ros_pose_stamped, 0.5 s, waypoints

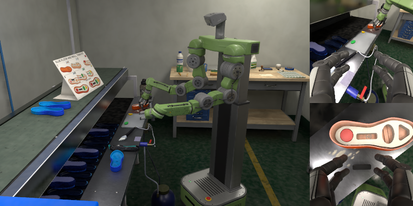R 333 -624 37, 12 -31 -94, -93 -36 0, 60, tips 18 -38 147, 18 38 146, -18 37 147, -18 -37 146. L 562 -76 182, -9 -90 -44, -100 10 0, 55, tips 19 36 147, 18 -36 147, -18 -36 146, -18 36 147. Base. Camera 1277 1479 869, -42 -84 -33, -89 45 -1
right_pose: {position: {x: 0.3333, y: -0.6239, z: 0.0370}, orientation: {x: 0.813, y: -0.557, z: 0.139, w: 0.095}}
right_gripper: {position: 0.0599}
right_thumb: {thumb_x: 0.0183, thumb_y: -0.0382, thumb_z: 0.1467}
right_index: {index_x: 0.0184, index_y: 0.0377, index_z: 0.1463}
right_middle: {middle_x: -0.0184, middle_y: 0.0374, middle_z: 0.1465}
right_ring: {ring_x: -0.0184, ring_y: -0.0371, ring_z: 0.1462}
left_pose: {position: {x: 0.5619, y: -0.0760, z: 0.1817}, orientation: {x: 0.569, y: -0.628, z: 0.357, w: 0.393}}
left_gripper: {position: 0.0554}
left_thumb: {thumb_x: 0.0186, thumb_y: 0.0358, thumb_z: 0.1467}
left_index: {index_x: 0.0184, index_y: -0.0356, index_z: 0.1467}
left_middle: {middle_x: -0.0184, middle_y: -0.0357, middle_z: 0.1465}
left_ring: {ring_x: -0.0184, ring_y: 0.0362, ring_z: 0.1469}
base: {forward: 0.0000, left: 0.0000, turn_left: 0.000}

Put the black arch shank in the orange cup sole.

right_pose: {position: {x: 0.3345, y: -0.6276, z: 0.0369}, orientation: {x: 0.811, y: -0.555, z: 0.155, w: 0.106}}
right_gripper: {position: 0.0605}
right_thumb: {thumb_x: 0.0183, thumb_y: -0.0379, thumb_z: 0.1459}
right_index: {index_x: 0.0184, index_y: 0.0375, index_z: 0.1462}
right_middle: {middle_x: -0.0184, middle_y: 0.0379, middle_z: 0.1466}
right_ring: {ring_x: -0.0184, ring_y: -0.0376, ring_z: 0.1462}
left_pose: {position: {x: 0.5620, y: -0.0759, z: 0.1817}, orientation: {x: 0.569, y: -0.628, z: 0.357, w: 0.393}}
left_gripper: {position: 0.0553}
left_index: {index_x: 0.0184, index_y: -0.0353, index_z: 0.1467}
left_middle: {middle_x: -0.0184, middle_y: -0.0351, middle_z: 0.1465}
left_ring: {ring_x: -0.0184, ring_y: 0.0359, ring_z: 0.1469}
base: {forward: 0.0000, left: 0.0002, turn_left: 0.000}
